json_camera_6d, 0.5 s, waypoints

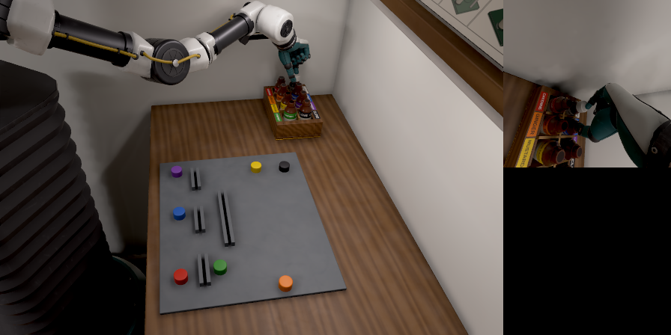R 127 -276 1218, 29 76 58, 23 -65 73, 21, tips 15 21 124, 14 71 124, 7 44 73, -10 40 66, -22 39 59. Base. Camera 735, 3 -74 -67
{"arm": {"position": [0.127, -0.276, 1.218], "rotation": [-0.928, 0.074, 0.364, 0.234, -0.646, 0.727], "gripper": 0.021, "thumb": [0.015, 0.021, 0.124], "index": [0.014, 0.071, 0.124], "middle": [0.007, 0.044, 0.073], "ring": [-0.010, 0.040, 0.066], "little": [-0.022, 0.039, 0.059]}, "base": [0.000, 0.000, 0.000]}

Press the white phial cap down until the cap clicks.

{"arm": {"position": [0.124, -0.262, 1.228], "rotation": [-0.932, 0.077, 0.353, 0.233, -0.618, 0.751], "gripper": 0.023, "thumb": [0.014, 0.021, 0.124], "index": [0.015, 0.074, 0.127], "middle": [0.007, 0.044, 0.074], "ring": [-0.010, 0.040, 0.066], "little": [-0.022, 0.039, 0.060]}, "base": [0.000, 0.000, 0.000]}
